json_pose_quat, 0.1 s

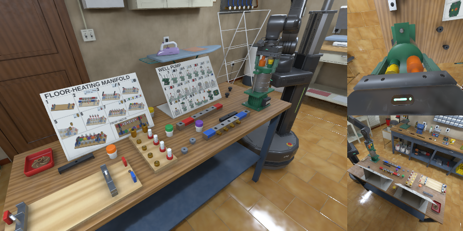R 441 282 1012, 0 0 -100, 38 -92 0, 90. Base. Camera 1131 1086 1297, -16 -84 -52, -98 21 -4
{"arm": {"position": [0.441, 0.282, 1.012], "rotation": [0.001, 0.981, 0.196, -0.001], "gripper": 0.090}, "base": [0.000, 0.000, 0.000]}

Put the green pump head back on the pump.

{"arm": {"position": [0.442, 0.282, 1.012], "rotation": [0.001, 0.981, 0.195, 0.000], "gripper": 0.080}}
